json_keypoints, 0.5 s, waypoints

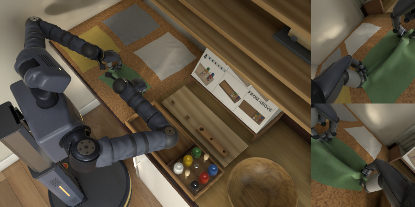R 439 55 17, 0 0 -100, 96 29 0, 0, tips 16 42 122, 23 57 124, 6 56 124, -10 43 56, -22 42 51. L 422 246 16, 0 0 -100, -100 6 0, 0, tips 16 -44 122, 23 -57 125, 5 -56 124, -10 -43 56, -22 -41 51. Base. Camera 67 -691 1332, 27 42 -87, 84 -55 0
{"right": {"points": [438.9, 55.1, 136.9, 429.0, 52.2, 17.0, 448.3, 58.0, 16.9], "thumb": [15.9, 41.6, 122.1], "index": [22.8, 57.2, 124.4], "middle": [5.7, 56.2, 123.9], "ring": [-10.0, 43.2, 55.9], "little": [-21.8, 42.1, 50.6]}, "left": {"points": [422.4, 246.1, 136.0, 412.5, 246.7, 16.0, 432.4, 245.5, 16.0], "thumb": [15.9, -43.5, 121.9], "index": [23.4, -57.4, 124.7], "middle": [5.5, -55.7, 123.7], "ring": [-10.1, -43.3, 55.9], "little": [-21.8, -41.5, 51.0]}, "base": [0.0, 0.0, 0.000]}

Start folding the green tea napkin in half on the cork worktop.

{"right": {"points": [438.4, 55.1, 133.9, 428.8, 52.5, 13.9, 448.0, 58.1, 13.9], "thumb": [16.9, 51.3, 119.0], "index": [21.9, 51.3, 122.3], "middle": [6.1, 51.3, 121.1], "ring": [-10.2, 42.8, 55.4], "little": [-21.1, 41.3, 51.2]}, "left": {"points": [422.6, 246.8, 132.9, 412.8, 247.4, 12.9, 432.7, 246.2, 12.9], "thumb": [16.3, -52.3, 118.4], "index": [22.3, -50.8, 122.6], "middle": [5.5, -51.4, 121.8], "ring": [-10.2, -43.0, 56.8], "little": [-21.4, -41.5, 51.0]}, "base": [-0.2, 0.0, 0.000]}
